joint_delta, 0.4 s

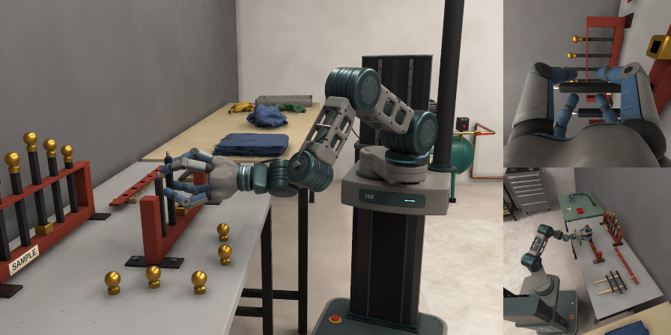R joints -30 56 54 97 65 -36 -83, 586 -404 155, 27 -96 -1, 67 19 -71, 54, tips 0 -36 157, 37 0 157, 0 36 157, -37 0 157. Torso joints 534. Base. Camera 1462 195 452, -88 -40 -26, -40 91 -3

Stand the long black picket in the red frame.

R409564448582520528554499t500501500i499500500m500500500r500500500 T499 B500500500
